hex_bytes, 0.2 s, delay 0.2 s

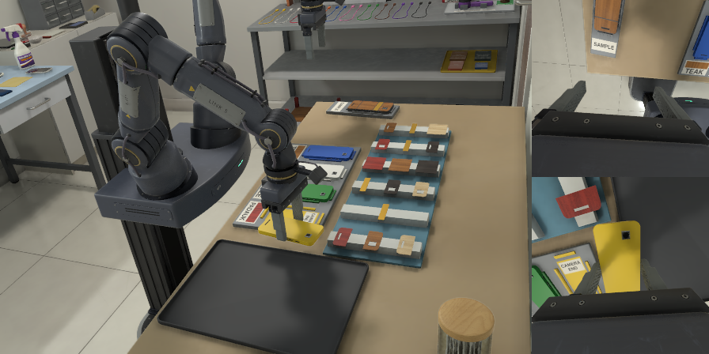R -39 644 901, 0 100 -1, -52 0 -85, 63. L 90 484 1591, 0 100 0, -38 0 -92, 110. Base. Camera 712, -7 50 86, 99 14 0

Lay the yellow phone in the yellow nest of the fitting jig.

71C6378517FB80275B80A800800800800800800000800800800
